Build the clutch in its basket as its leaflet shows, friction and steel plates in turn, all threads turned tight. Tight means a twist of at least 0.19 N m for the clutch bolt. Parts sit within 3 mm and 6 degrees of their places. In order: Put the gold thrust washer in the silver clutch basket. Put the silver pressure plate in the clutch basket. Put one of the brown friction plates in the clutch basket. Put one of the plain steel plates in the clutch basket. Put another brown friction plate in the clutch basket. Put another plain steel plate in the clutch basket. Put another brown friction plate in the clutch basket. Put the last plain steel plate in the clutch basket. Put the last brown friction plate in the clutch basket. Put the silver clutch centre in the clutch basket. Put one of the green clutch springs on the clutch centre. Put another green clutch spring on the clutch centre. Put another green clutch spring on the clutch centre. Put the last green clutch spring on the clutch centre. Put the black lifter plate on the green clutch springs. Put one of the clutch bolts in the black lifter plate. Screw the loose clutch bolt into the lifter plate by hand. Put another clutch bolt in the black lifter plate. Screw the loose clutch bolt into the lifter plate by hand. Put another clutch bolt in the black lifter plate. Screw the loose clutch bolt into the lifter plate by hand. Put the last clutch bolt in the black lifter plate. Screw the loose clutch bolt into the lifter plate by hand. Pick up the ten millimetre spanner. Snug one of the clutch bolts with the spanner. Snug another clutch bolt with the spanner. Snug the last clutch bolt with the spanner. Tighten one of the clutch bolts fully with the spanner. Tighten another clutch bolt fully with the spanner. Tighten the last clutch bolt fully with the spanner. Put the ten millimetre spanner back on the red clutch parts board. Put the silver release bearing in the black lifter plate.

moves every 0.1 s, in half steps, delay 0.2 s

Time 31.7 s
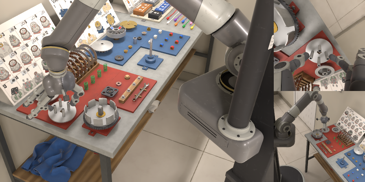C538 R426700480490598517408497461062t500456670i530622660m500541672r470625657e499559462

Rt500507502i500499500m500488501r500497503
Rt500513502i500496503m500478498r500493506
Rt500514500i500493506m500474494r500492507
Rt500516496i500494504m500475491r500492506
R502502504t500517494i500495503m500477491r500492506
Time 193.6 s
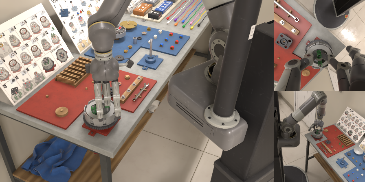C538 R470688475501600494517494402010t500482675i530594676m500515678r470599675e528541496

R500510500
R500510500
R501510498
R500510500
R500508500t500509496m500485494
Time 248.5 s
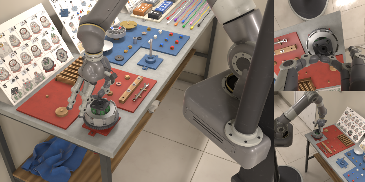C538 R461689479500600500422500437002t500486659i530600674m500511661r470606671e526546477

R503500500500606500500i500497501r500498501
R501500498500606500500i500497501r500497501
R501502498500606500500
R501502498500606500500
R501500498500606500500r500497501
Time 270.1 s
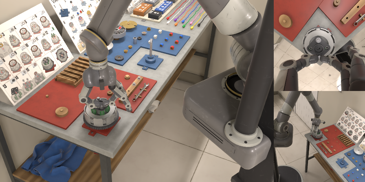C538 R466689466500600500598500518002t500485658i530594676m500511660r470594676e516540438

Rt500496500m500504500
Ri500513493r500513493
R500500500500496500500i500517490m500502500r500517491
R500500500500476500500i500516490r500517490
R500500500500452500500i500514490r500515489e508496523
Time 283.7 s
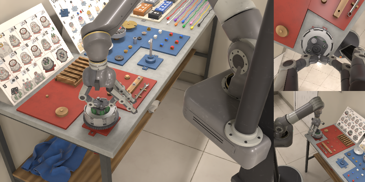C538 R466690466500600500600500492002t500486658i530612668m500511661r470617664e534555495

R500500500500602500500t500521485r500492505
R500500500500602500500
R501502498500602500500i500502499r500493504
R500500500500604500500
R500500500500606500500
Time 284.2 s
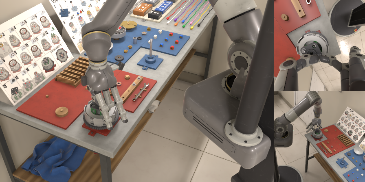C538 R466690466500600500550500413002t500486658i530606672m500511661r470605671e530547483

R500500500500606500500r500497501
R500502500500608500500
R500500500500608500500r500497501
R500500500500606500500r500496501
R500500500500606500500
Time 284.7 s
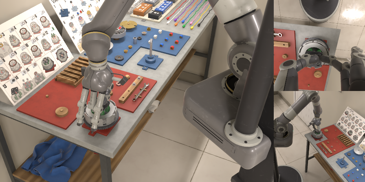C538 R466690466500600500451500413002t500486658i530608671m500511661r470598675e527543474

R502500501500606500500
R500500500500606500500
R500500500500608500500
R500500500499606502500
R501500498499606502500
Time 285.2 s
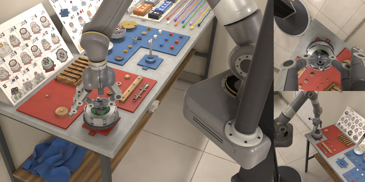C538 R466690466500600500400500499002t500486658i530608670m500511661r470594676e524541464

R501500498500606500500
R501500498500606500500
R500500500500606500500
R500500500500606500500
R501502498500606500500
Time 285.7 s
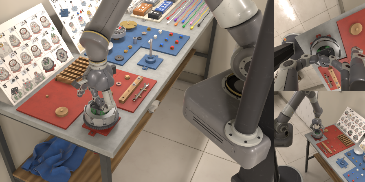C538 R466690467500600500449500586002t500486658i530608670m500511661r470594676e521539454

R501502498500606500500
R500500500501608498500
R500500500501606498500
R501502498502606501500
R501502498502606501500
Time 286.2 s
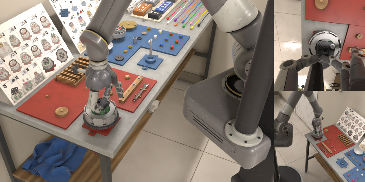C538 R466690466500600500549500587002t500486658i530608670m500511661r470594676e518540443

R500500500500588500500
R500500500500566500500
R500500500500538500500
hold
hold
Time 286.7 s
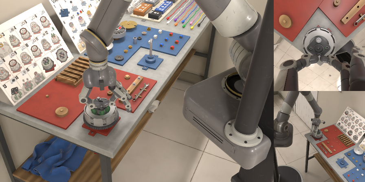C538 R466690466499600500598501517002t500486658i530608670m500511661r470594676e515541433

Rt500518488m500471478
Rt500508495m500486492
Rt500499500m500500501
Rt500498500m500502500
Rt500497500m500504500
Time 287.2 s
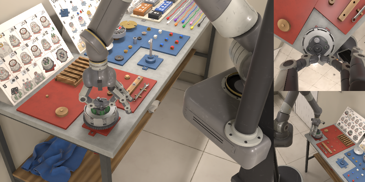C538 R466690466500600500599500513002t500486659i530608670m500511661r470594676e515541432

Rt500495500m500505500
Rt500496500i500507495m500504500r500512494
Rt500498499i500512491m500502499r500517491
Ri500512491r500521488
Ri500510492r500515490
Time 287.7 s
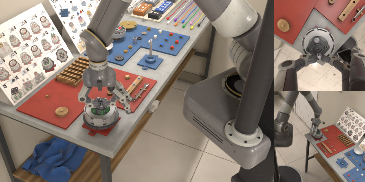C538 R466690466500600500599500512010t500482659i530609670m500516661r470596675e515542432

Ri500506495r500512491
R500490500i500504496r500509493
R502476501i500503497
R508472513500482500500
R516474529500456500500i500505496r500501499
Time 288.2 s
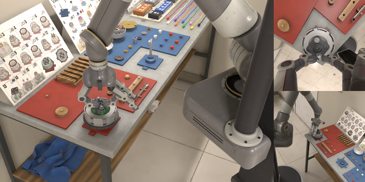C538 R466689466500600500599500512011t500481658i530622659m500516660r470621660e515541432

R522490548500432500500
R529510562501414498500i500503497e515496572
R534520566500404497500e511502581
R533520568498404499500
R533520568500402500500
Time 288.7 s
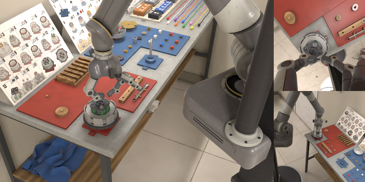C538 R471685476500600501581500558011t500481658i530625657m500516660r470624657e520538442

R533520568500400500500
R533520568500400500500
R535520569500398500500
R535520569500398500500
R533520570500400500500
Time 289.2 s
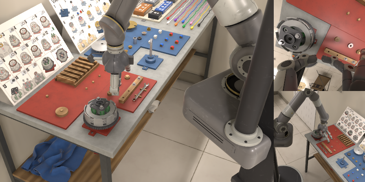C538 R479691495500600501498499600011t500481658i530625657m500516660r470624657e525540464

R535520572500398500500
R533520570500398500500
R535520569500400500500
R532522565500406500500
R528522557500418500500
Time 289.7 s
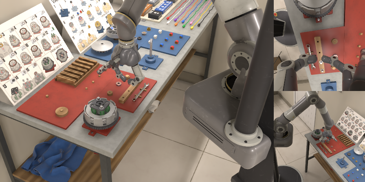C538 R489697515500600500415500552011t500481658i530625657m500516660r470624657e535545485

R517522534500450500500
R506522512500480500500
R500514503
hold
hold
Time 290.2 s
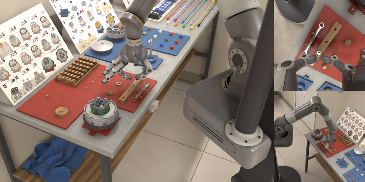C538 R494703527500600500400500493011t500481658i530625657m500516660r470624657e542553498

hold
R500510500
R500520500500502500500
R500522500
R500518500t500504501m500495500
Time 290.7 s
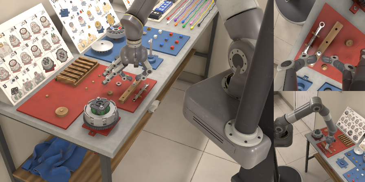C538 R495705527500600500400500494011t500481658i530625657m500516660r470624657e541553498

R501512498502502501500t500505501
Rt500505500m500495500
Rt500505500m500495500
Rt500500499m500498499
Rt500502498i500496504m500495496r500496503
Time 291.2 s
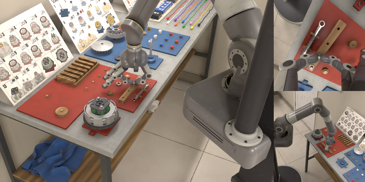C538 R495709527500600500400500495004t500485658i530625657m500512661r470624657e540556499

Ri500493506r500493506
Rt500503498i500493506m500494497r500492506
Rt500504498i500494505r500493506
R500492500i500492506m500493497r500492506
R500480500t500505497i500492506m500492496r500492505
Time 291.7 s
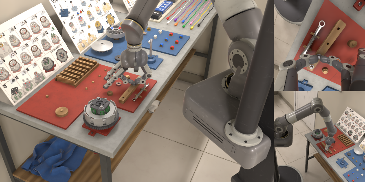C538 R495709527499600501400499495002t500485658i530619662m500511660r470619662e540556499

R500458500i500492505m500491496r500492505
R498434499498498499500t500506497i500493505m500491495r500492505
R491422489498486499500i500493504r500492505
R482424473500470500500i500493504r500492505
R468438452500448500500i500496502r500492504
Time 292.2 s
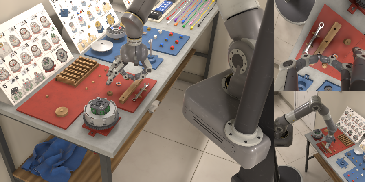C538 R494699527500600500400500495002t500485658i530609669m500511660r470607670e543550496

R454454433498424499500i500495502
R448466421500410497500i500495502r500496502
R444472416500404500500i500495502r500497501
R441472414500402500500i500495502
R441472414500402500500
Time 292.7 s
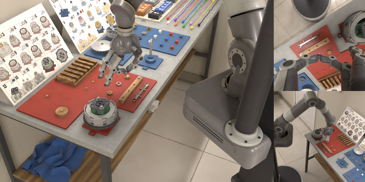C538 R485684512500600500419500441002t500485658i530600674m500511660r470597675e547541488

R443472415498402499500
R444472413498402499500
R443474415500404500500
R445478419500408500500
R454490430498422499500
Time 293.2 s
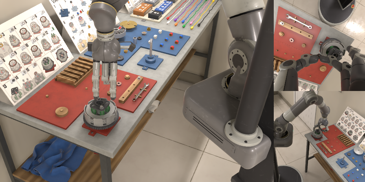C538 R469676488500600500503500400002t500485658i530595676m500511660r470595676e543541484

R467510450497444500500
R479532471499464502500
R489548485500482500500e473532518
R496548492500494500500
R498540499499498502500
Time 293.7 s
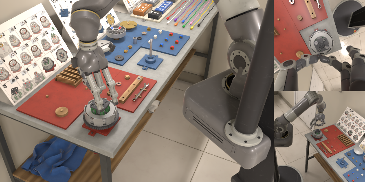C538 R458676471500600500563500423002t500485658i530595676m500511660r470595676e534546485

R500524500
hold
R502502501
R502500501
hold
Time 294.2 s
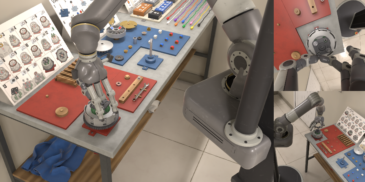C538 R458685470500600500566500425002t500485658i530595676m500511660r470595676e530551488

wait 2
R500504500
R502508501
R502510501
R500510500
R500508500
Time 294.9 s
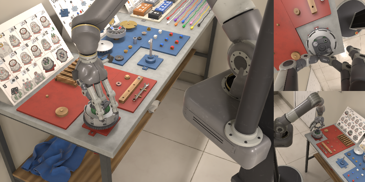C538 R458686470500600500566500425002t500485658i530595676m500511660r470595676e530552488

R498508499
R498510499
R500508500
R500504500
hold
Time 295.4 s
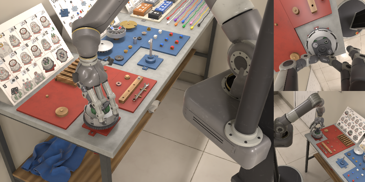C538 R458689470500600500566500425002t500485658i530595676m500511660r470595676e528553488

hold
R500500500500522500500t500509494i500502499m500486492r500502499
R500500500500548500500t500512493m500482489
R500502500500574500500i500501500m500481488r500501500
R500502500500592500500t500512492i500499501r500499501
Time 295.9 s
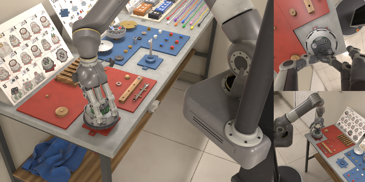C538 R458689470500600500556500417002t500485658i530595676m500511660r470595676e528553488

R500500500501600498500
R500502500500602500500
R500502500500602500500
R500500500500602500500
R500502500500602500500
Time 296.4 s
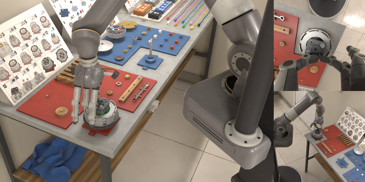C538 R457689470500600500469500405002t500485658i530595676m500511660r470595676e525549480

R500502500500602500500
R502500501500602500500
R502500501500602500500
R502502501500600500500
R502502501500600500500
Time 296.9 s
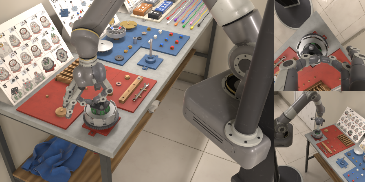C538 R457689471500600500403500475002t500485658i530595676m500511660r470595676e522546471

R502500501500602500500
R502500501502602501500e491494471
R501502498502602501500
R503502500500602500500
R503500500500600500500
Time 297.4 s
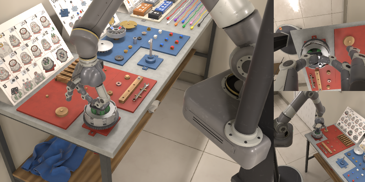C538 R457689471500600501426500567002t500485658i530595676m500511660r470595676e519544462

R501502498500600500500
R501502498502602501500
R501500498502602501500
R501500498500600500500
R500500500500600500500
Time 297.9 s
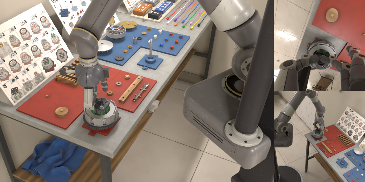C538 R458689471500600501517499599002t500485658i530595676m500511660r470595676e516543452

R500500500502602501500
R501500498502602501500
R501500498500600500500
R500500500500600500500
R498500499500602500500
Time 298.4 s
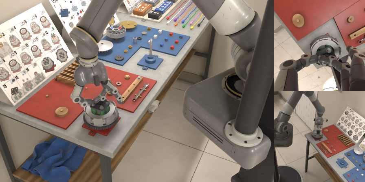C538 R458689471500600500592500540002t500485658i530595676m500511660r470595676e513544442

R498500499500598500500t500509494m500485491
R500500500500580500500t500503498m500495497e491508471
R500500500502556501500t500499500m500501500
R500500500503528500500t500498500m500502500
R500500500501508498500t500496500m500504500
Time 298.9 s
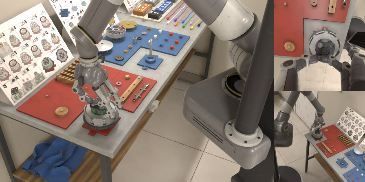C538 R458690470500600500589500455002t500485658i530595676m500511660r470595676e510546432

Rt500496500i500505497m500505500r500505497
Ri500517491r500517491
Rt500499500i500517491m500502500r500523486
Ri500516490r500519488
R500500500500486500500i500512491r500513490
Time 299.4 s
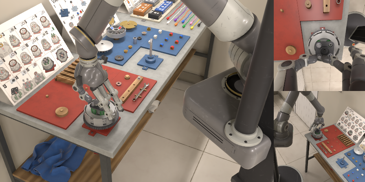C538 R458690470500600501586500448011t500482658i530605671m500516660r470605671e509547429

R500500500500464500500i500511491r500508493
R500498500500438500500i500509493r500506495
R500498500500412500500
R502498501498398499500
R502498501498394499500i500501499
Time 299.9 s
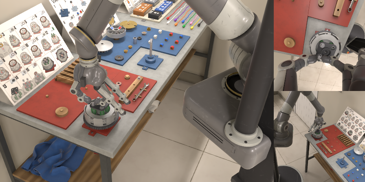C538 R458689470500600501598500482011t500481658i530623658m500516660r470624657e510546432

R499498502500394500500
R500498500500392500500
R500500500498392499500e517494549
R500500500498394499500
R499500502500394500500
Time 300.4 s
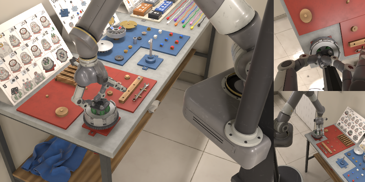C538 R458689470500600501564499576011t500481658i530625657m500516660r470625657e514543443

R500500500499394502500
R500498500498394499500
R502498501498394499500
R500500500500394500500
R500500500500394500500
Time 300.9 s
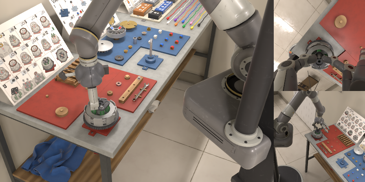C538 R457689471500600501466499594011t500481658i530625657m500516660r470625657e517543455

R500500500498394499500
R500500500498394499500
R500502500500394500500
R500500500500394500500
R501500498500394500500
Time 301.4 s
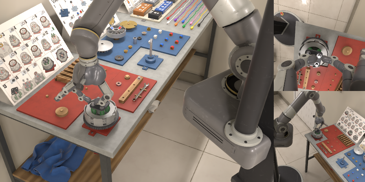C538 R457689471500600500402500518011t500481658i530625657m500516660r470625657e521544466

R500500500500394500500
R500500500501394498500
R500500500501394498500
R501500498500394500500
R501502498498394499500
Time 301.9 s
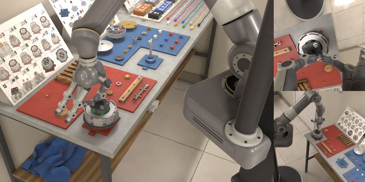C538 R457689470500600501435500424011t500481658i530625657m500516660r470625657e524547475

R502502501500396500500
R500502500500396500500
R501502498500398500500
R500500500500398500500
R502500501500406500500t500505500m500495500e511518530
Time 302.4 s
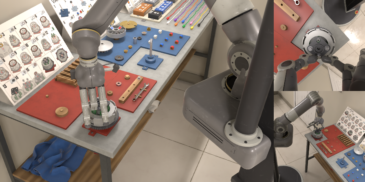C538 R458689470500600500532500405011t500481658i530625657m500516660r470625657e527551484

R500500500500426500500
R502502501500450500500t500505500m500495500
R500500500500478500500t500504500m500495500
Rt500499500m500499500
Rt500505496i500497502m500490494r500499501
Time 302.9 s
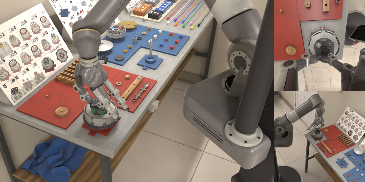C538 R458690470500600500586500448003t500486658i530625657m500512660r470625657e529555490

Rt500513490i500493506m500478484r500495504
R500500500500500500500t500520485i500493506m500469475r500492507
Ri500492506r500492507
R500500500500518500500t500521485i500492506m500468475r500492506
R500500500500544500500i500492506r500492506
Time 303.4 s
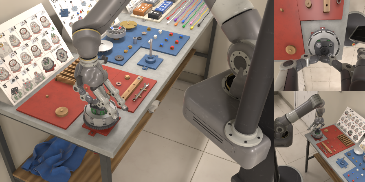C538 R458690470500600500586500449002t500486658i530618662m500511660r470619662e529555491

R500500500500570500500i500492505r500492505e487480466
R500500500500590500500i500492505r500492505
R498500499500600500500i500492505
R500500500500602500500i500492505r500493504
R500500500500604500500i500492504r500494503
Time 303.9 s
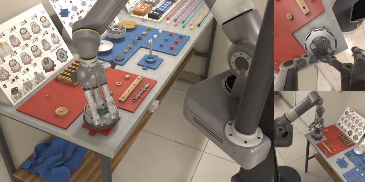C538 R458690470500600500541500409002t500486658i530606670m500511661r470607670e527551485

R500500500500606500500
R500500500500606500500r500495502
R500500500500606500500i500497501r500495502
R500500500500608500500
R500500500500608500500r500497501
